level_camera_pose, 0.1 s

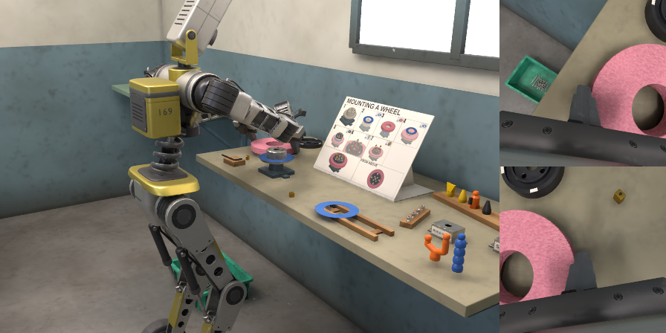R 190 585 2076, 30 87 40, 79 1 -62, 0. L 19 585 2212, 32 87 38, 78 -1 -63, 0. Base. Camera 619, 0 30 95, 100 0 0
R548646769530587540579501438000 L505646803532587538578499437000 B500500500

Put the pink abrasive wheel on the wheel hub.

R546646770529587541579502439000 L506646802533587537577498437000
